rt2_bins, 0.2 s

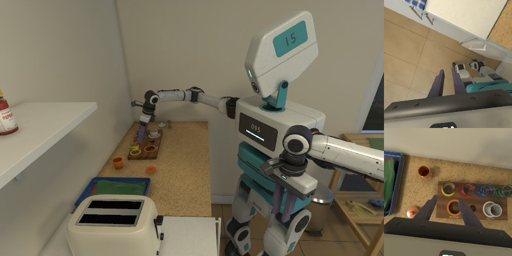R 474 -553 128, 28 -19 -94, -56 -83 0, 69. L 289 269 198, 0 0 -100, -1 -100 0, 24. Base. Camera 740 542 729, -43 -78 -45, -87 49 -3

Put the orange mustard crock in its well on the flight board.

0 149 142 127 127 127 136 118 128 128 128 128 128 128 207 128 128 128
